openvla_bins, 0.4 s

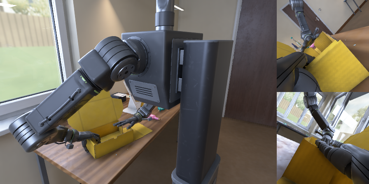R -73 251 971, -32 90 -29, -72 -43 -54, 40, tips 57 74 73, 29 122 79, 5 132 82, -19 124 78, -41 104 69. L -242 291 853, 26 84 47, -72 49 -48, 60, tips 12 -5 106, 18 -78 106, 3 -79 105, -10 -76 102, -23 -77 91. Base. Camera 552, -1 -96 -29

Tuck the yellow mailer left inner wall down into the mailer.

128 128 128 128 128 128 150 128 128 128 128 128 128 128 128 128 128 128 128 127 128 128 125 132 127 114 123 144 182 128 127 128 128 129 128 128 128 128 128 128 128 128 129 129 128 128 128
